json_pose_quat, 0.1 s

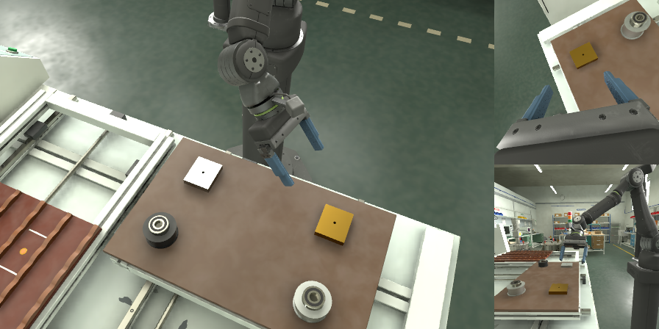R 282 -526 106, 65 -16 -75, -22 -98 2, 100. Camera 377 -1001 744, -24 54 -81, 91 41 0
{"arm": {"position": [0.282, -0.526, 0.106], "rotation": [0.047, 0.929, -0.099, 0.352], "gripper": 0.100}}

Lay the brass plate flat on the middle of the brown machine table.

{"arm": {"position": [0.317, -0.550, 0.086], "rotation": [0.022, 0.936, -0.048, 0.347]}}
